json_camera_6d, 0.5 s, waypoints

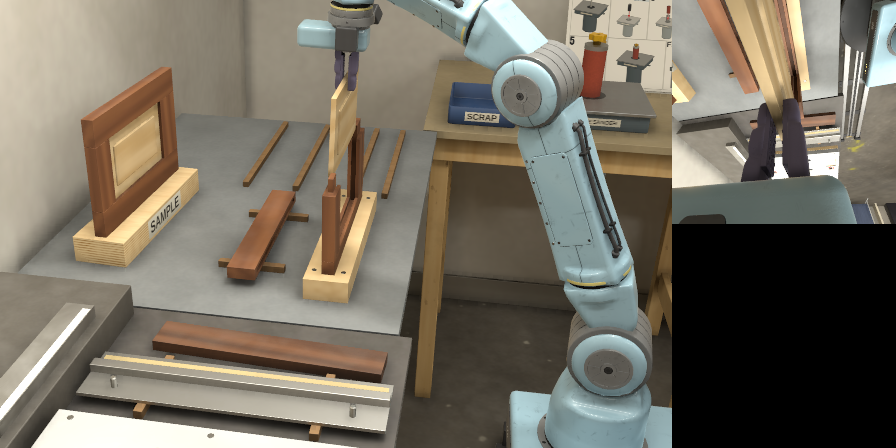R 19 -219 1305, -4 88 47, 98 12 -14, 7. Base. Camera 1503, 2 -90 -44
{"arm": {"position": [0.019, -0.219, 1.305], "rotation": [0.181, -0.456, 0.871, 0.983, 0.119, -0.142], "gripper": 0.007}, "base": [0.000, 0.000, 0.000]}

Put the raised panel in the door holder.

{"arm": {"position": [0.018, -0.208, 1.311], "rotation": [0.181, -0.454, 0.872, 0.983, 0.112, -0.146], "gripper": 0.001}, "base": [0.000, -0.001, 0.000]}
